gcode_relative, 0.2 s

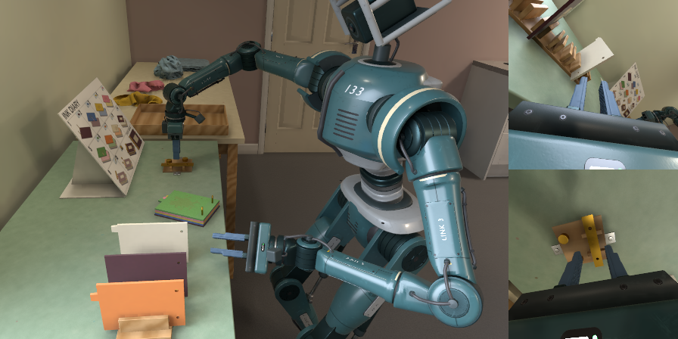R 492 -402 63, 1 0 -100, 15 99 0, 40. L 445 122 64, 93 -36 1, -25 -65 72, 22. Base. Camera 572 801 604, -26 -86 -45, -96 26 5

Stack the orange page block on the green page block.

T2 G91 G1 X9.6 Y36.0 Z-0.9 A7.6 B-2.6 C2.1 S22.4
